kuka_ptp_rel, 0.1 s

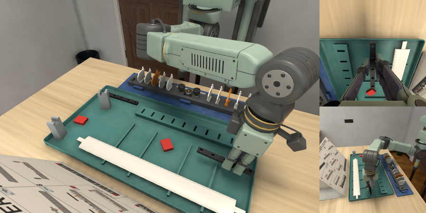R joints 6 105 -83 79 -79 104 -22, 702 308 57, 1 -9 -100, 99 12 0, 14. Torso joints 577. Base. Camera 1009 312 468, -61 -42 -67, -55 83 -2

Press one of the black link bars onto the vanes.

PTP_REL {A1 2.75, A2 0.73, A3 2.32, A4 5.67, A5 2.13, A6 -0.18, A7 3.80}
GRIP(6.9)
